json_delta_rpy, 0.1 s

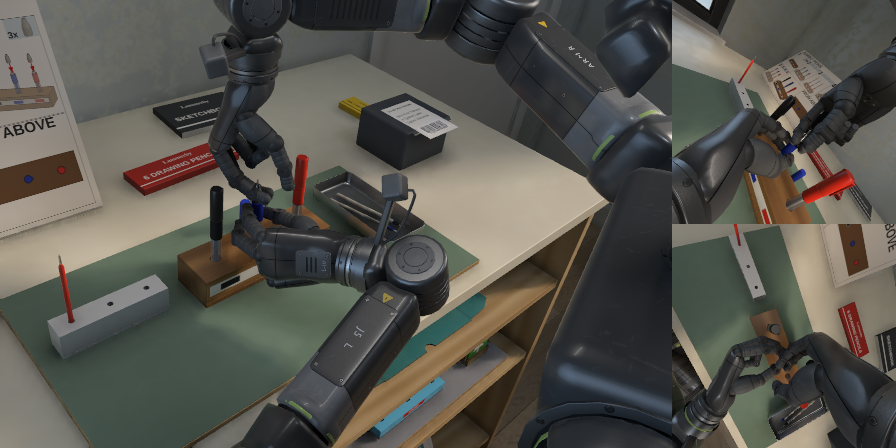R 488 -111 938, -62 -18 -77, 74 22 -64, 20, tips 15 30 124, 24 63 126, 6 67 127, -10 40 66, -22 39 60. L 503 -104 891, 85 -49 -21, -50 -87 0, 8, tips 15 -36 124, 25 -59 127, 6 -60 126, -10 -43 56, -22 -42 51. Base. Camera 136 432 1376, 35 -72 -60, -85 -51 12

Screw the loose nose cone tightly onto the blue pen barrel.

{"right": {"position": {"x": 0.1, "y": 1.7, "z": 4.4}, "rotation": {"roll": -0.2, "pitch": -0.4, "yaw": -6.2}, "grip": 0.27, "middle": {"middle_x": 0.1, "middle_y": -1.7, "middle_z": -0.8}}, "left": {"grip": 0.00, "index": {"index_x": -1.2, "index_y": 0.3, "index_z": -1.5}}}
